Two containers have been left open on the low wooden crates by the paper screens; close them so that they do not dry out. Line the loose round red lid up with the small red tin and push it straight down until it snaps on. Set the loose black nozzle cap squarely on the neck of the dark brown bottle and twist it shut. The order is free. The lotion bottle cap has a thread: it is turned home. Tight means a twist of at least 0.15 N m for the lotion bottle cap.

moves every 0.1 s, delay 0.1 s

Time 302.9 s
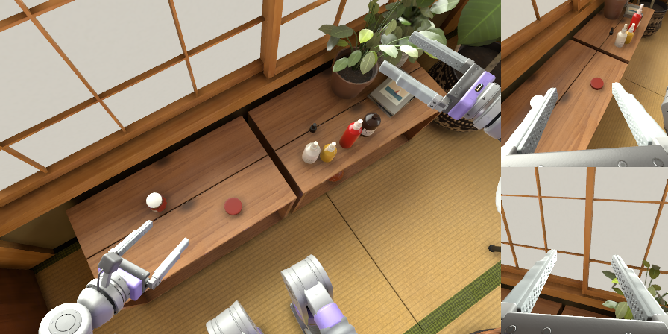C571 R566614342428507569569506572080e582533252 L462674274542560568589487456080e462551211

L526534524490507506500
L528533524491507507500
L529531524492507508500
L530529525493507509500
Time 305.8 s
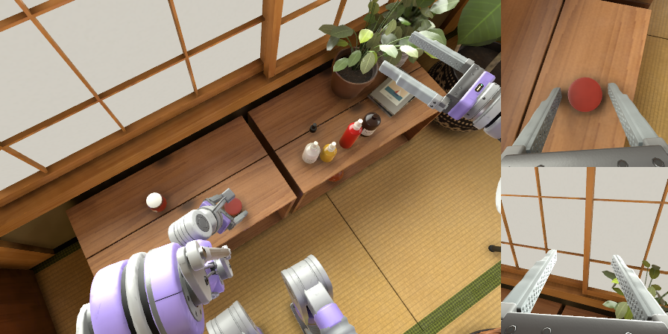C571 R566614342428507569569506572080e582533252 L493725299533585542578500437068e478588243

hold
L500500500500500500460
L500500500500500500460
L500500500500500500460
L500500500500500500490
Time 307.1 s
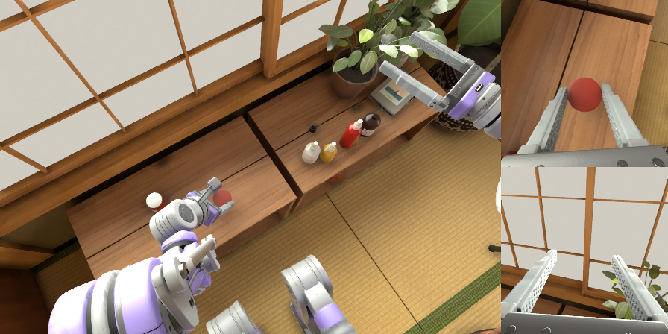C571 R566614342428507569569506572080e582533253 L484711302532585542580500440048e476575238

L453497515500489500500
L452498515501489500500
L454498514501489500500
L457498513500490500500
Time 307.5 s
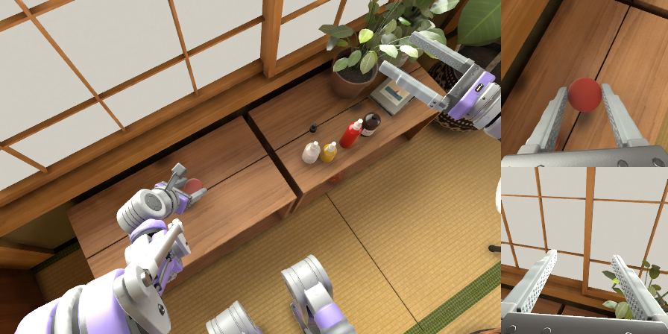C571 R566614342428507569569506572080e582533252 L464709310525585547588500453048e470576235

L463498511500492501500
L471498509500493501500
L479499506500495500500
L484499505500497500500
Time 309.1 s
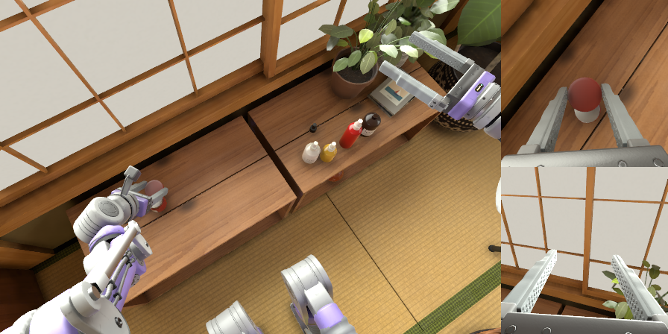C571 R566614342428507569569506572080e582533252 L441709307516585551595501469048e462577231

L497503490
L499504494
L500505498
L500506500
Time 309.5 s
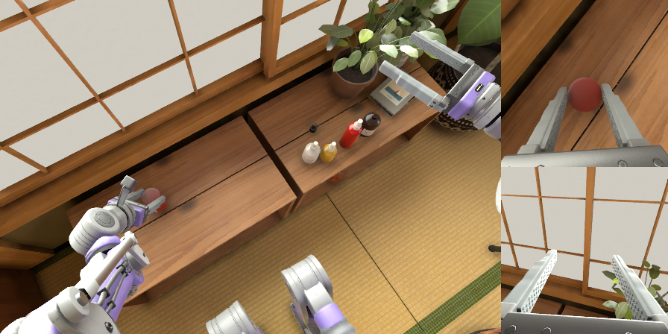C571 R566614342428507569569506572080e582533252 L440710302516585550595500469048e460577230

L500507500
L500506500
L499505500
hold
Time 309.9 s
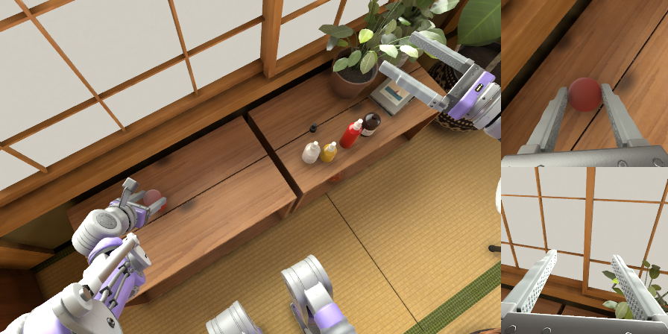C571 R566614342428507569569506572080e582533252 L440713302516585550595500469048e460579230

L500501500
hold
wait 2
L500503500
L500506500
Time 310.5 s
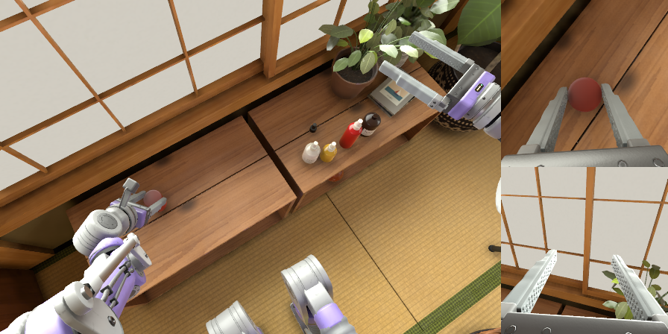C571 R566614342428507569569506572080e582533252 L439713302516585550595500469048e460580231

L500507500
L500507500
L500509500
L500511500
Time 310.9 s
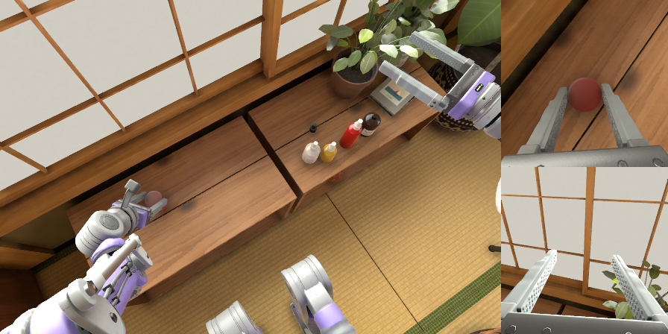C571 R566614342428507569569506572080e582533252 L439716302516585550595500469048e459582231

L500513500
L500514500
hold
hold
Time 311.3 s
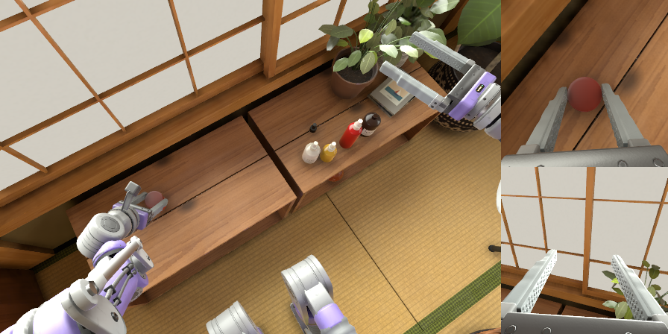C571 R567614342428507569569506572080e582533253 L439717302516584552595501469049e459584231

hold
L500506500
L500502500498501500515
hold
L500501500499500500500
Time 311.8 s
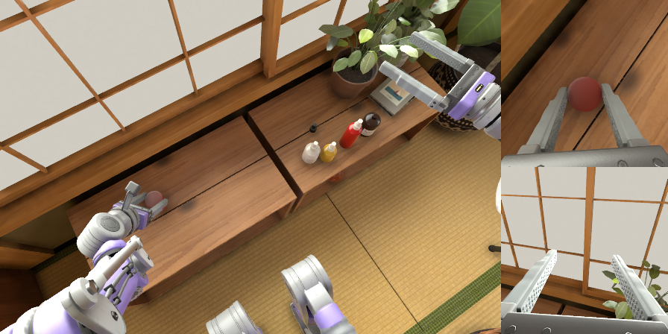C571 R566614342428507569569506572080e582533252 L440717302517584551595500468052e459583231

hold
hold
hold
R495510502501497495500 L499490499500500500506
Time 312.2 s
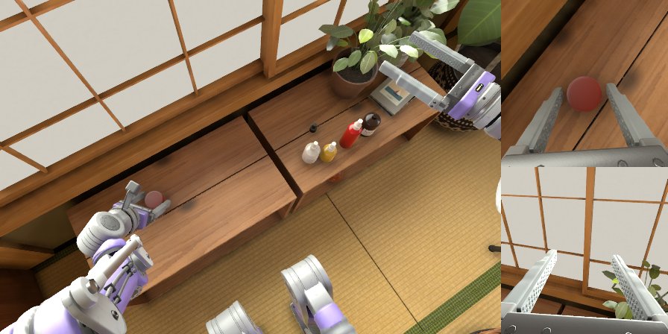C571 R566614342428507569569506572080e582533252 L440718302517585550595500468063e459584232

R490521505501494489500 L499479497500500500516
R485531508502491484500 L497470494
R482538508502489480500 L495465491
R481545508503486476500 L489462486
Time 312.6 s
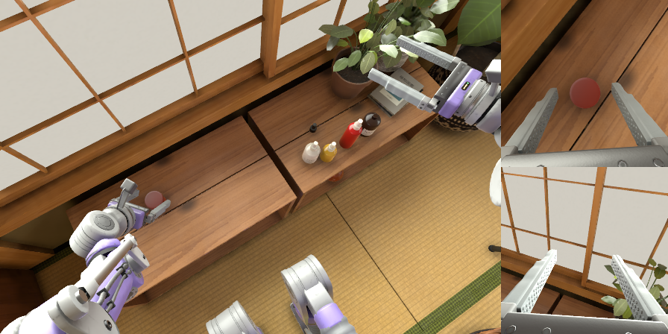C571 R563622344424517563563495577080e582535256 L439710301517585550595500468079e460576229

R481550508504483474500 L484462480
R482552507504481473500 L479462476
R485551506505480474500 L478463476
R488549504505480475500 L479466477
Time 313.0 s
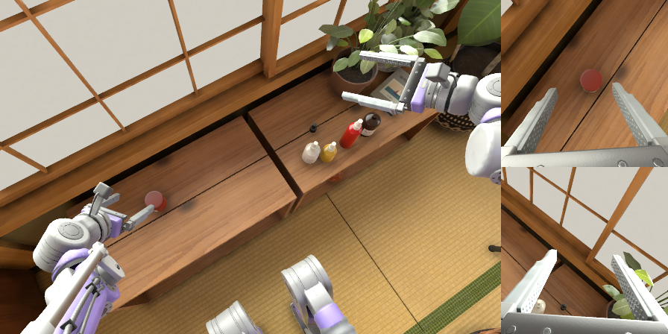C571 R554643348422543545536472589080e581541264 L432693293517585550595500468079e461562221

R490548503505479475500 L481470479
R492546504505478475500 L485475483
R495544504505478476500 L488481487
R497542504504477477500 L491487490
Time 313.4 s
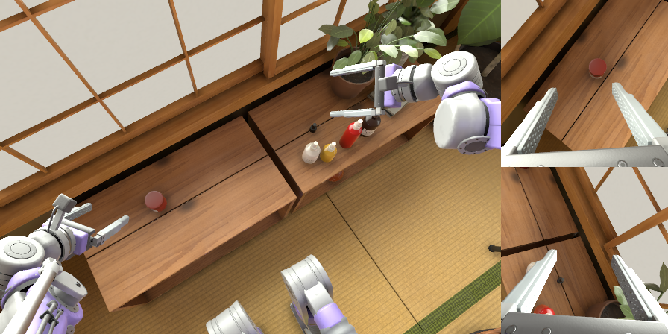C571 R550664350432569526494460591080e578548271 L424679284517585550595500468079e462552212

R499539504504477477500 L494490492
R500536505505477478500
R502533506504476478500 L499499499
R503531507504475478500
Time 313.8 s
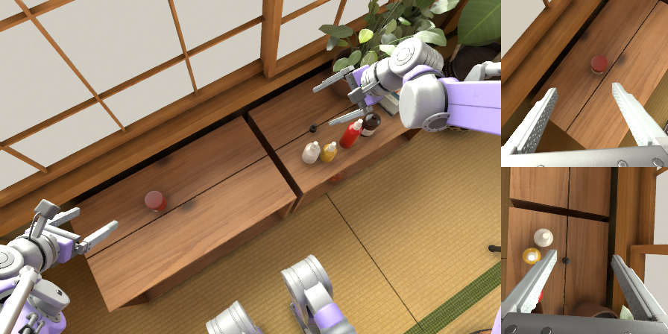C571 R549681351453587510450464579080e573555278 L421675281517585550595500468079e463549209

R503528508503476479500
R503523509503477481500
R503519509502479483500
R502514508502483486500
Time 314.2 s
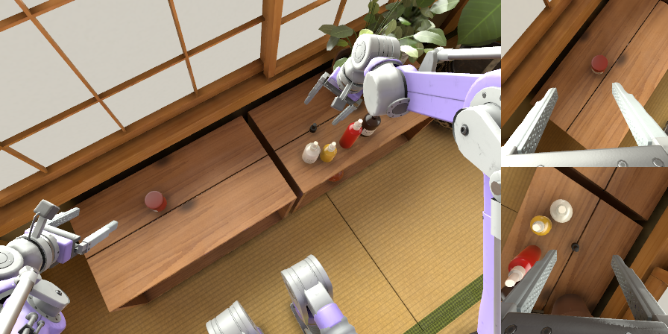C571 R550693355480598501417482553080e567563282 L421675281517585550595500468079e463549209

R502509506502487489500
R501506504501491492500
R501505504500494494500
R500503502500496497500
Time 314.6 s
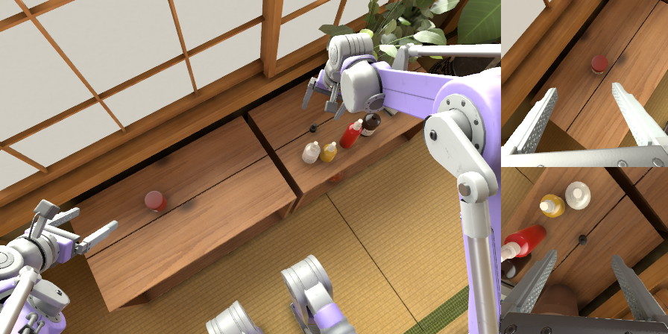C571 R551698358497600500406497534080e563568284 L421675281517585550595500468079e463549209

hold
hold
hold
R501510500500500500486
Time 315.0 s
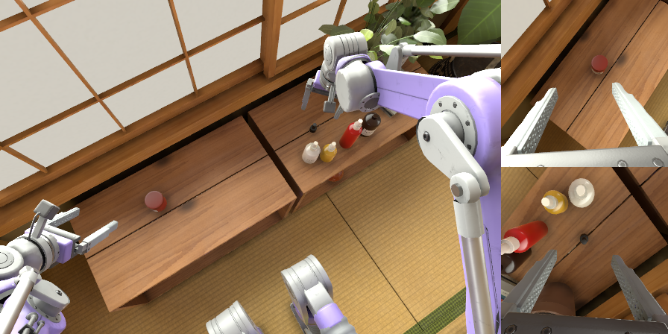C571 R551699358500600500405500531080e563569285 L421675281517585550595500468079e463549209

R501521501500500500461
R500532501
R500537500500500500474
R501533500
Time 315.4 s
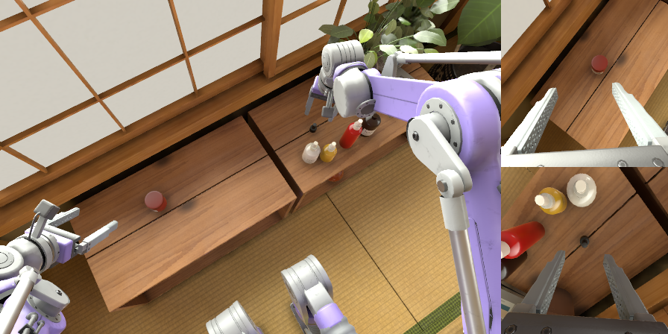C571 R552707358500600500405500531049e562575287 L421675281517585550595500468079e463549209

R501526500
R500520500
R500516500500501500497
R500511500
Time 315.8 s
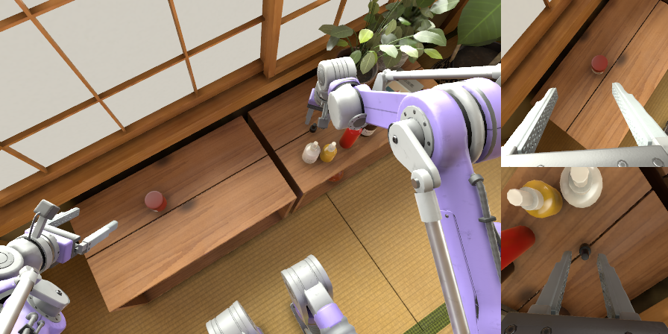C571 R552719358500600500405500531037e562585291 L421675281517585550595500468079e463549209

R500508500
hold
hold
hold
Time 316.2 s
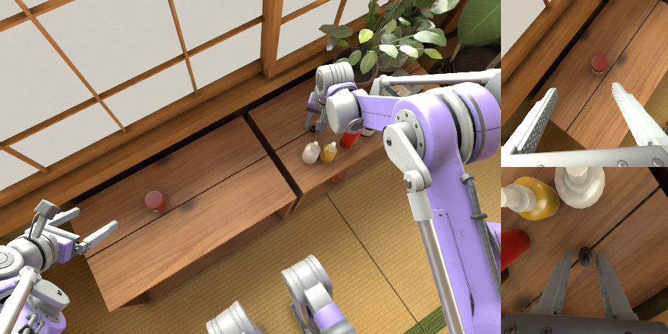C571 R552723358500600500405500532034e562588292 L421675281517585550595500468079e463549209

R499500500500500500466
R499499501
R499490501
R500479500
R500468499
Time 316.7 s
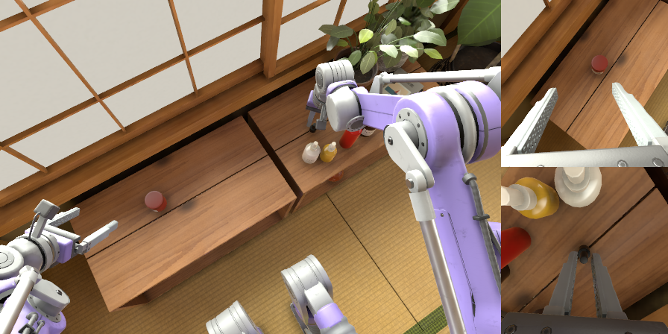C571 R551720359500600500405500532013e562587291 L421675281517585550595500468079e463549209

R500461499
R501457498
R503458495500498500500
R508467486500489500500
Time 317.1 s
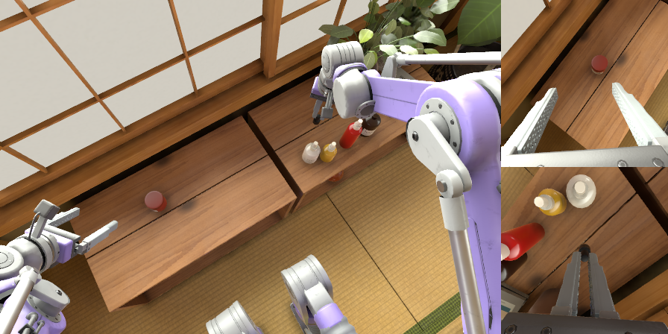C571 R552703358500600500405500531010e562574287 L421675281517585550595500468079e463549209

R514478476500479500500
R521489468500471500500
R526497464500467500500
R532500465500466500500
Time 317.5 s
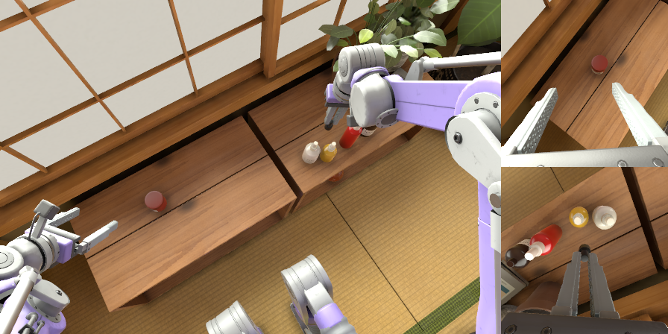C571 R558694346500600500400500498010e565561280 L421675281517585550595500468079e463549209

R536500470499466499500
R539500480499465499500
R538500491500465500500
R532500506500467500500
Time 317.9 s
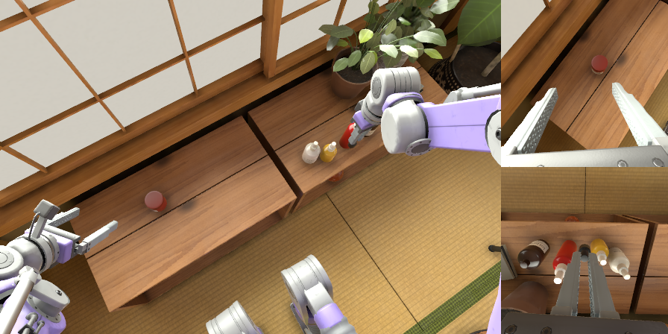C571 R574694335500600500414500449010e570555277 L421675281517585550595500468079e463549209

R526500519500469499500
R519501524500475499500
R514501523500481500500
R509500518500486500500
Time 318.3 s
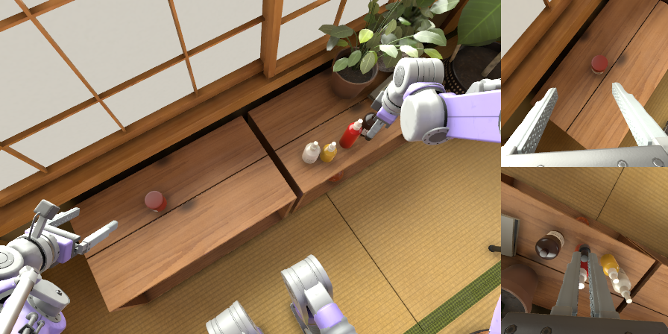C571 R584695342500600500442500418010e575557279 L421675281517585550595500468079e463549209

R507500513500489500500
R503500507
hold
R500500500
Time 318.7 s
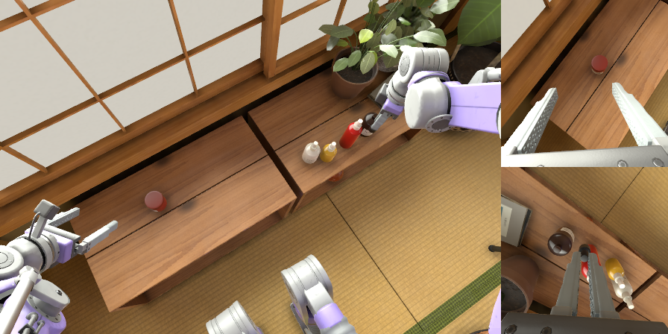C571 R587695347500600500453500412010e577560281 L421675281517585550595500468079e463549209

hold
R501499501
R502497508
R505495515
R507497521
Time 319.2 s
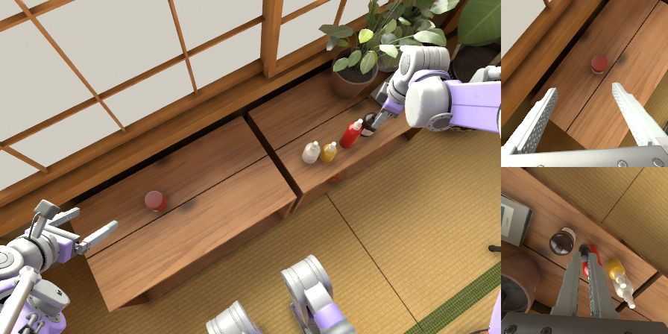C571 R587694348500600500453500412010e577560282 L421675281517585550595500468079e463549209

R508498523
R507499519
R504500512
R502503506
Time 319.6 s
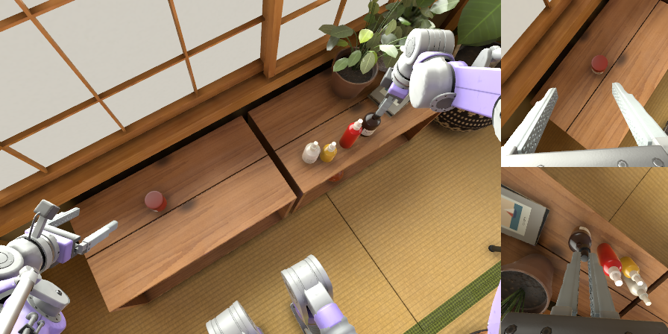C571 R591693357500600499453499412010e579564284 L421675281517585550595500468079e463549209

R501505502
R500507500
R499508499
R499508500
